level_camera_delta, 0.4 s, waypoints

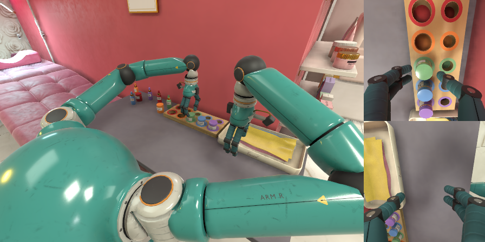R 174 360 417, 6 100 7, -61 9 -78, 79, tips 0 -49 146, 12 47 146, -12 47 147. L 37 427 736, 0 100 0, 68 0 74, 50, tips 0 34 146, 12 -33 147, -12 -33 147. Base. Camera 503, -1 55 83, 100 2 0

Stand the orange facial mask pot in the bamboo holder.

Rt500500500i500500500m500500500 L477471516500494500501t500500500i500501500m500500500 B500500500
